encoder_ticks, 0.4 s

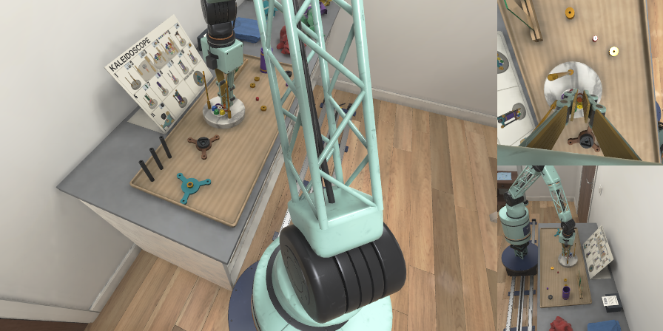R joints 19 37 113 0 29 62, 694 -226 90, 0 0 -100, -99 -16 0, 14. Torso joints 80. Base. Camera 37 166 718, 46 -35 -82, -61 -79 0
2262,2474,3336,2047,2379,2752,14,80,0,0,2048

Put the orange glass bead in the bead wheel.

2262,2483,3340,2047,2367,2752,10,80,0,0,2048
